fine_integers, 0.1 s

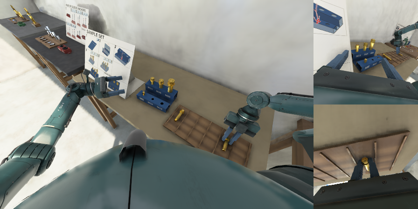R 247 -356 25, -32 31 -90, -69 -72 0, 19. L 571 106 130, 15 -99 -6, -99 -15 0, 98. Base. Head -9 52. Camera 104 -11 523, 62 -9 -78, -15 -99 0
24735,-35575,2519,-26964,10769,6323,1858,57096,10569,12977,13657,-11727,12901,9814,0,0,0,-1488,8997

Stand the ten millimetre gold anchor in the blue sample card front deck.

24697,-35581,4341,-27421,10536,5748,1277,57149,10540,12979,13663,-11729,12897,9814,-8,-3,0,-1463,8981
